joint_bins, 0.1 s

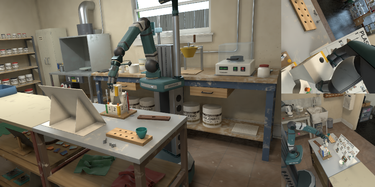R joints -17 6 121 19 -23, 517 142 1032, 6 -23 -97, 81 58 -8, 36, tips 15 22 124, 24 74 126, 7 70 125. Torso joints 612. Base. Camera 1182 1421 1346, -55 -79 -26, -81 59 -8

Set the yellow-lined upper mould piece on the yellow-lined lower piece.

128 129 129 125 130 56 128 128 128 128 128 128 128 128 128 128 128 128 128
